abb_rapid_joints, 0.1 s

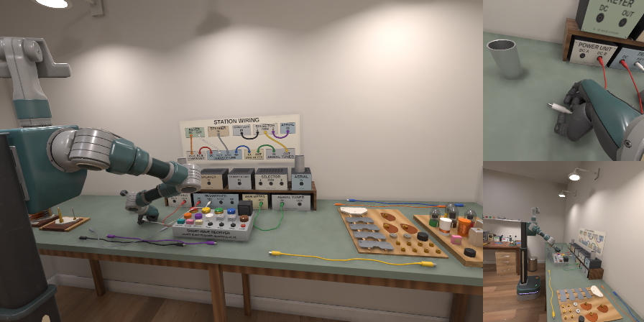R joints 59 28 -104 102 6 -64 132, 503 46 0, 15 42 -90, 95 -32 1, 12, tips 17 28 106, 17 66 107, 7 44 74, -10 40 66, -21 39 60. Torso joints 773. Base. Camera -470 -698 529, 96 21 -21, 20 -98 -6
MoveAbsJ [58.8,27.9,-104.5,102.2,6.0,-64.1,131.8], vmax, fine, tool0;
g_MoveTo 11.7;
Set_thumb [17.1,28.2,106.5];
Set_index [17.5,66.1,107.5];
Set_middle [6.7,43.9,73.9];
Set_ring [-9.5,40.2,65.6];
Set_little [-21.4,38.8,59.7];
Set_torso [772.7];
Set_base [0.0,0.0,0.0];

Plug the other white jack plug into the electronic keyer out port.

MoveAbsJ [58.9,27.7,-104.8,102.0,5.8,-64.0,132.1], vmax, fine, tool0;
g_MoveTo 11.8;
Set_thumb [17.3,28.9,106.4];
Set_index [17.0,65.5,107.2];
Set_middle [6.7,43.8,73.3];
Set_ring [-9.5,39.5,65.6];
Set_little [-21.2,38.8,59.7];
Set_base [0.2,0.1,0.0];
